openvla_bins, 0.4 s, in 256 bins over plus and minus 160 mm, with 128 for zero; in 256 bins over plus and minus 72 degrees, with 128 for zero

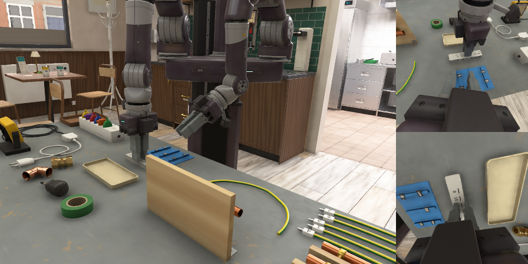R -166 66 813, -4 95 29, -70 19 -69, 14. L -44 -2 843, -72 66 -21, -44 -20 88, 28. Camera 336, 3 -95 -30

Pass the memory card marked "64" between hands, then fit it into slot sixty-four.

128 106 121 128 128 128 81 128 128 128 128 128 128 76
